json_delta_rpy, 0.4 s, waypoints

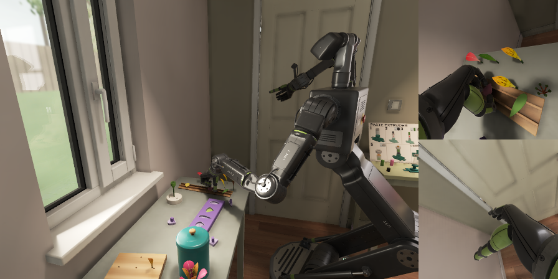R 434 -288 464, 93 14 -35, 5 -97 -25, 96, tips 15 -12 123, 21 106 124, 4 106 125, -13 107 122, -28 104 102. L 505 267 9, 4 5 -100, -93 38 -2, 14, tips 17 -26 106, 17 -66 107, 6 -43 71, -10 -40 63, -21 -39 57. Base. Camera -188 1086 577, 62 -73 -27, -77 -64 -2

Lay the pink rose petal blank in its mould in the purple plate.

{"right": {"position": {"x": 0.9, "y": -0.3, "z": -0.4}}, "left": {"position": {"x": -3.0, "y": 1.2, "z": 10.4}, "rotation": {"roll": -0.1, "pitch": -0.2, "yaw": 0.1}, "grip": 0.12, "thumb": {"thumb_x": 0.3, "thumb_y": -0.4, "thumb_z": 0.7}, "index": {"index_x": 0.4, "index_y": 2.1, "index_z": 0.2}, "middle": {"middle_x": 0.0, "middle_y": 0.0, "middle_z": -1.1}, "ring": {"ring_x": 0.0, "ring_y": -0.8, "ring_z": -0.7}, "little": {"little_x": 0.1, "little_y": -0.7, "little_z": -0.8}}, "base": {"forward": 0.0, "left": -0.5, "turn_left": 0.0}}
